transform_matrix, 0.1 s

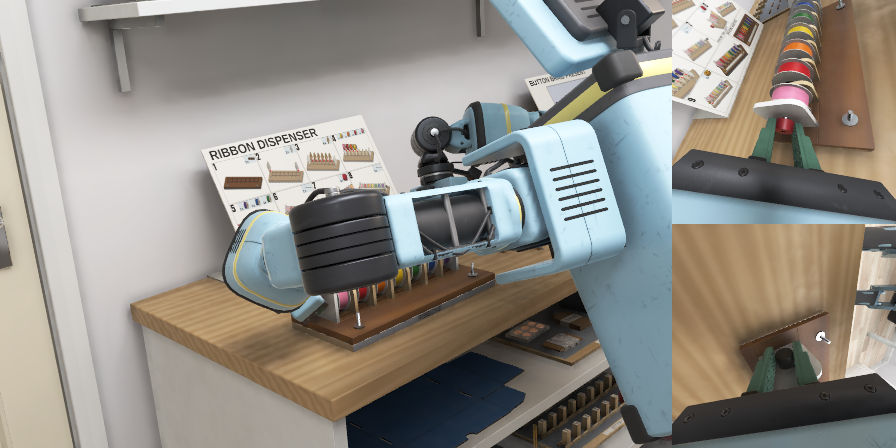R 478 107 59, -37 12 -92, -91 -24 33, 25. L 390 430 62, 57 -58 -58, -79 -20 -58, 23. Base. Camera -693 900 523, 86 -42 -28, -46 -89 -8
right matrix: 0.182 -0.911 -0.371 0.478 -0.963 -0.241 0.121 0.107 -0.200 0.335 -0.921 0.059; gripper: 0.025
left matrix: -0.220 -0.789 0.574 0.390 -0.790 -0.202 -0.579 0.430 0.573 -0.581 -0.578 0.062; gripper: 0.023
base: 0.000 0.000 0.000

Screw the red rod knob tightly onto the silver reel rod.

right matrix: 0.173 -0.911 -0.375 0.479 -0.965 -0.232 0.118 0.108 -0.195 0.342 -0.919 0.057; gripper: 0.014
left matrix: -0.349 -0.620 0.703 0.391 -0.821 -0.160 -0.548 0.431 0.452 -0.768 -0.453 0.060; gripper: 0.014
